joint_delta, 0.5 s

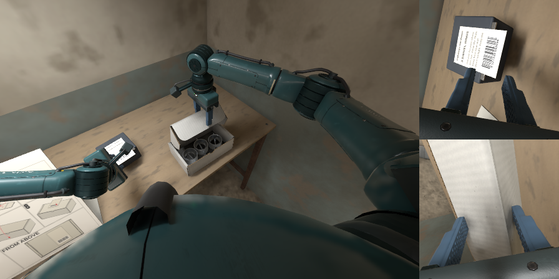R joints 73 22 -75 74 73 -93 -63, 541 -109 189, 0 0 -100, 92 39 0, 57. L joints 83 46 -124 121 15 -72 39, 464 213 126, 69 12 -71, -63 -38 -68, 35. Torso joints 492. Base. Camera 102 -19 614, 61 -16 -78, -25 -97 0

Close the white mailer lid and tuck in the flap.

R457530470542481550520499 L500499500498501501500500 B500500500
